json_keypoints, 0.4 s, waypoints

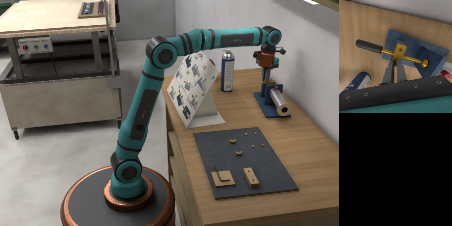R 811 137 114, 0 0 -100, 39 -92 0, 9. Base. Camera 94 -1432 863, 12 86 -49, 99 -15 -3
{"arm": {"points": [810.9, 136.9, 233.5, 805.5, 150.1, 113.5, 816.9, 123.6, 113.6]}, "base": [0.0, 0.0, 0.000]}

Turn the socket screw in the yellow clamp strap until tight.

{"arm": {"points": [810.5, 136.9, 233.2, 806.2, 145.7, 113.2, 815.5, 128.0, 113.2]}, "base": [-0.1, 0.1, 0.001]}
